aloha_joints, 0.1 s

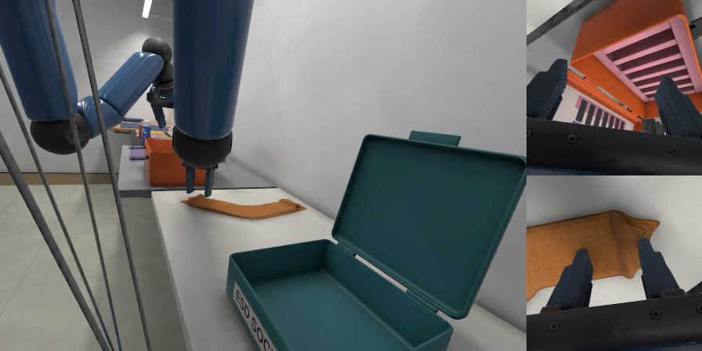R joints -41 20 82 -1 -103 29, 441 96 43, 0 -2 -100, -21 98 -2, 50. L joints 2 4 134 -6 -111 7, 483 249 221, 45 10 -89, -21 98 1, 94. Torso joints 679. Base. Camera -133 -395 286, 87 43 -23, 46 -88 13
[0.031, 0.078, 2.345, -0.098, -1.946, 0.124, 1.00, -0.718, 0.357, 1.425, -0.015, -1.794, 0.504, 0.53, 0.679, 0.000, 0.000, 0.000]

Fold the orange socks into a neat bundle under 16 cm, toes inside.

[0.031, 0.078, 2.344, -0.098, -1.945, 0.124, 1.00, -0.719, 0.358, 1.403, -0.015, -1.774, 0.506, 0.53, 0.679, 0.000, 0.000, 0.000]
